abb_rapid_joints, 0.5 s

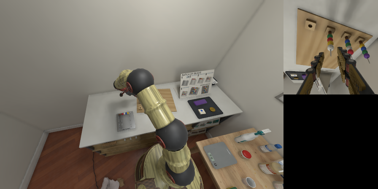R joints -24 31 22 83 -42 57 126, 663 105 982, 16 -55 -82, 96 27 1, 36. Torso joints 259. Base. Head -11 51. Camera 54 180 1745, 62 -12 -77, -19 -98 0
MoveAbsJ [-23.6,31.1,22.2,82.8,-42.4,57.0,126.3], vmax, fine, tool0;
g_MoveTo 35.9;
Set_torso [259.4];
Set_base [0.0,0.0,0.0];
Set_head [-10.9,50.5];

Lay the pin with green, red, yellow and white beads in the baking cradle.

MoveAbsJ [-22.0,32.3,23.3,82.5,-44.0,54.9,127.0], vmax, fine, tool0;
g_MoveTo 19.9;
Set_base [0.2,0.0,0.0];
